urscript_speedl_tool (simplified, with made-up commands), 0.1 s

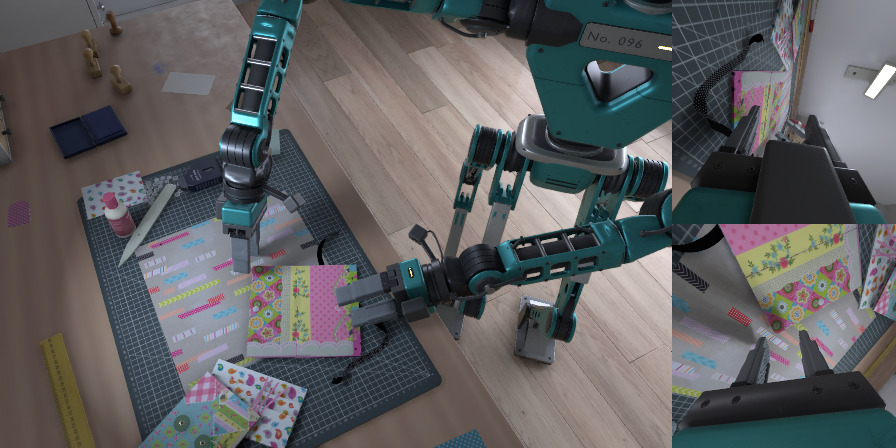R -159 828 536, -7 92 -38, -16 -39 -91, 42. L 21 796 422, -94 31 -14, -31 -95 0, 66. Camera 868, 0 81 59, 100 1 0

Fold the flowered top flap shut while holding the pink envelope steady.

right: speedl(in_tool([0.000, 0.000, 0.000, 0.00, 0.00, 0.00]), a=5)
right: rq_move(140)
left: speedl(in_tool([-0.001, -0.006, 0.000, -0.04, -0.03, -0.05]), a=5)
left: rq_move(76)
